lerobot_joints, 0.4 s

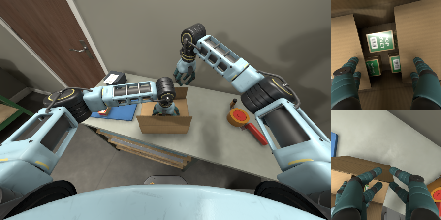R joints 79 17 -65 66 -112 100 -60, 590 -93 222, 10 3 -99, 24 -97 0, 14, tips 18 -15 131, 19 15 132, -19 16 131, -19 -15 131. L joints 74 18 -87 98 -114 88 -20, 444 -1 113, 14 0 -99, -18 -98 -2, 112, tips 19 66 131, 19 -66 131, -19 -66 131, -19 66 131. Torso joints 788. Base. Head 0 55. Camera 126 0 617, 57 0 -82, 0 -100 0
{"right_j1.pos": 78.7, "right_j2.pos": 16.6, "right_j3.pos": -65.3, "right_j4.pos": 66.5, "right_j5.pos": -112.1, "right_j6.pos": 99.5, "right_j7.pos": -59.5, "right_grip.pos": 13, "right_thumb_x.pos": 18.2, "right_thumb_y.pos": -15.2, "right_thumb_z.pos": 131.0, "right_index_x.pos": 18.6, "right_index_y.pos": 15.1, "right_index_z.pos": 131.5, "right_middle_x.pos": -18.6, "right_middle_y.pos": 15.5, "right_middle_z.pos": 131.3, "right_ring_x.pos": -18.6, "right_ring_y.pos": -15.3, "right_ring_z.pos": 130.9, "left_j1.pos": 73.8, "left_j2.pos": 18.0, "left_j3.pos": -87.4, "left_j4.pos": 98.0, "left_j5.pos": -113.7, "left_j6.pos": 88.2, "left_j7.pos": -20.4, "left_grip.pos": 100, "left_thumb_x.pos": 18.6, "left_thumb_y.pos": 66.0, "left_thumb_z.pos": 131.0, "left_index_x.pos": 18.6, "left_index_y.pos": -65.9, "left_index_z.pos": 131.2, "left_middle_x.pos": -18.6, "left_middle_y.pos": -65.7, "left_middle_z.pos": 131.4, "left_ring_x.pos": -18.6, "left_ring_y.pos": 65.9, "left_ring_z.pos": 131.2, "t1.pos": 787.6, "forward.pos": 0.0, "left.pos": 0.0, "turn_left.pos": 0.0, "pan.pos": 0.1, "tilt.pos": 55.0}

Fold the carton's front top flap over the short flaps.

{"right_j1.pos": 75.6, "right_j2.pos": 18.4, "right_j3.pos": -65.0, "right_j4.pos": 71.4, "right_j5.pos": -113.3, "right_j6.pos": 99.4, "right_j7.pos": -57.2, "right_grip.pos": 13, "right_thumb_x.pos": 18.7, "right_thumb_y.pos": -16.0, "right_thumb_z.pos": 130.7, "right_index_x.pos": 18.6, "right_index_y.pos": 15.5, "right_index_z.pos": 131.0, "right_middle_x.pos": -18.6, "right_middle_y.pos": 16.1, "right_middle_z.pos": 131.7, "right_ring_x.pos": -18.6, "right_ring_y.pos": -15.6, "right_ring_z.pos": 130.6, "left_j1.pos": 73.6, "left_j2.pos": 18.1, "left_j3.pos": -87.5, "left_j4.pos": 97.9, "left_j5.pos": -113.9, "left_j6.pos": 87.8, "left_j7.pos": -20.4, "left_grip.pos": 100, "left_thumb_x.pos": 18.6, "left_thumb_y.pos": 66.1, "left_thumb_z.pos": 131.0, "left_index_x.pos": 18.6, "left_index_y.pos": -65.8, "left_index_z.pos": 131.2, "left_middle_x.pos": -18.6, "left_middle_y.pos": -63.8, "left_middle_z.pos": 132.0, "left_ring_x.pos": -18.6, "left_ring_y.pos": 66.3, "left_ring_z.pos": 131.1, "t1.pos": 787.5, "forward.pos": 0.0, "left.pos": 0.0, "turn_left.pos": 0.0, "pan.pos": 0.1, "tilt.pos": 55.0}
